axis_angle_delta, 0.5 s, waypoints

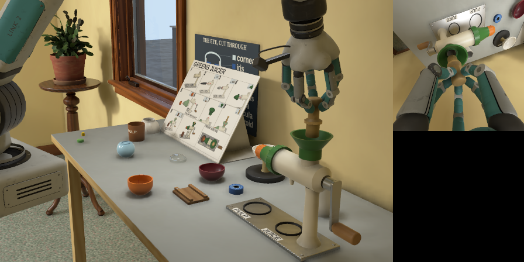R 517 -455 316, 38 4 -93, 93 3 38, 23, tips 0 -21 146, 20 -7 146, 12 16 147, -11 15 146, -19 -6 147. Base. Camera -332 -934 532, 70 66 -28, 69 -73 0

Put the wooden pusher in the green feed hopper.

position: 0.0 0.2 -0.8; rotation: -0.86 0.11 -0.49 0.7; gripper: 0.9; thumb: 0.0 1.0 -0.5; index: -1.6 0.5 -0.8; middle: -0.9 -1.2 -0.8; ring: 0.8 -1.1 -0.6; little: 1.6 0.5 -0.9
base: 0.0 0.0 0.0
